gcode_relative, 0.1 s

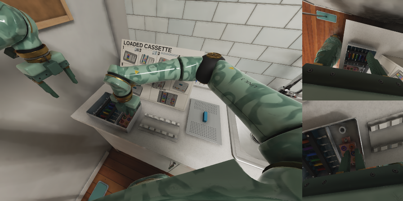R 421 24 56, 2 -1 -100, -58 -81 -1, 13. L 509 253 190, 0 1 -100, 82 -57 -1, 78. Base. Head -13 50. Camera 139 -17 466, 63 -14 -77, -22 -97 0

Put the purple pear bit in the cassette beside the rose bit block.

T1 G91 G1 X-2.1 Y-20.2 Z10.4 A0.1 B0.5 C-3.2 S12.9
T2 G91 G1 X0.0 Y0.3 Z-0.1
